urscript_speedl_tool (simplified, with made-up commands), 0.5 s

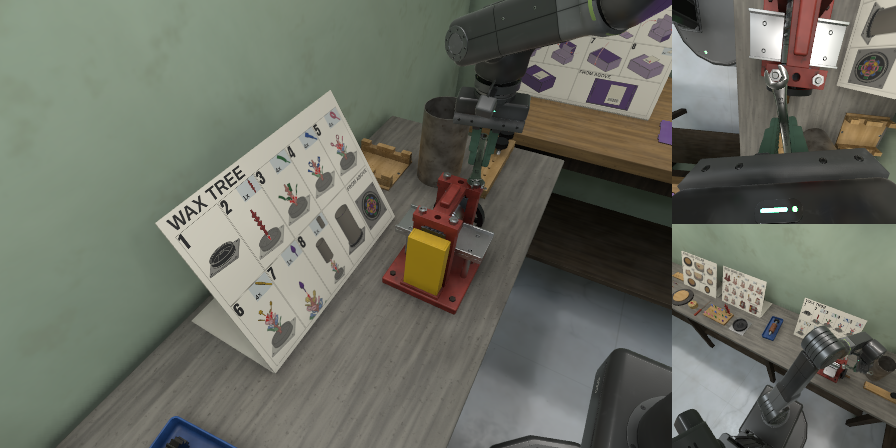R 239 446 624, 0 100 0, -93 0 36, 13. Camera 626, -3 69 72, 100 5 0

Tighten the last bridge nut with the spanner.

speedl(in_tool([0.007, -0.049, 0.001, 0.00, 0.01, 0.73]), a=5)
rq_move(255)
